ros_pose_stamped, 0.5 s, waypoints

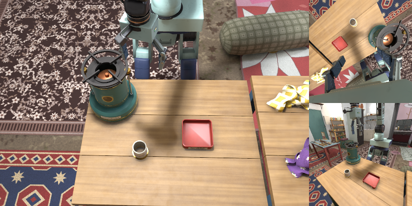R 443 -69 410, 0 1 -100, -31 -95 -1, 116. Base. Camera 1042 11 1134, -51 -4 -86, -4 100 -3
pose: {position: {x: 0.4428, y: -0.0692, z: 0.4104}, orientation: {x: -0.987, y: 0.158, z: 0.000, w: 0.003}}
gripper: {position: 0.1158}
base: {forward: 0.0000, left: 0.0000, turn_left: 0.000}

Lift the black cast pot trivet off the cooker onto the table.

pose: {position: {x: 0.4067, y: -0.1833, z: 0.3474}, orientation: {x: -0.924, y: 0.382, z: 0.002, w: 0.001}}
gripper: {position: 0.0965}
base: {forward: 0.0000, left: -0.0001, turn_left: 0.000}
